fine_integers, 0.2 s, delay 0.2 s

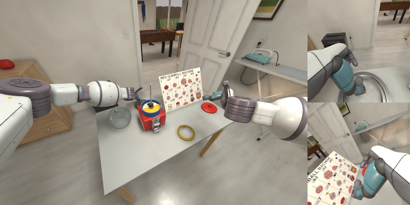R 718 -333 1003, 74 35 -57, 43 -91 0, 28, tips 24 25 133, 24 92 135, 9 55 93. L 962 142 769, 28 -38 -88, -80 -60 0, 23, tips 24 -28 133, 25 -88 135, 9 -55 93. Base. Head 0 41. Camera 227 0 1377, 75 0 -66, 0 -100 0
71841,-33334,100286,-25553,-5699,-13348,2786,2436,2508,13314,2446,9200,13509,890,5469,9269,96205,14221,76862,25505,-12768,6419,2308,2440,-2800,13344,2532,-8846,13493,856,-5451,9289,0,0,0,17,7218

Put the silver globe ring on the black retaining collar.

71836,-33343,100283,-25553,-5697,-13344,2849,2439,2501,13316,2418,9189,13506,891,5427,9234,96373,13800,74710,25511,-12846,6392,2321,2447,-2790,13345,2532,-8861,13500,859,-5436,9273,2,2,1,29,7221
